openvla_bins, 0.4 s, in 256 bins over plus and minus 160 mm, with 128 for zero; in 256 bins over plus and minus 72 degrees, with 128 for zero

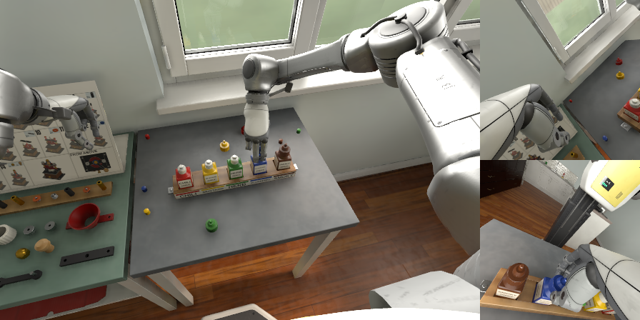R 59 -26 722, 1 62 78, -10 78 -62, 26, tips 15 31 134, 26 74 135, 7 74 135, -11 47 60. L -358 -53 569, 0 63 78, 2 78 -63, 13, tips 15 -30 134, 16 -71 135, 7 -47 80, -11 -44 71. Base. Head -13 51. Camera 661, 0 -63 -78

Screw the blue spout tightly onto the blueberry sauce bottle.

130 129 127 128 182 196 28 128 129 127 128 128 128 128 128 128 128 128 128 128 128 128 128 128 128 31 128 128 128 128 128 128 128 128 128 128 128 128 128 128 128 128 128
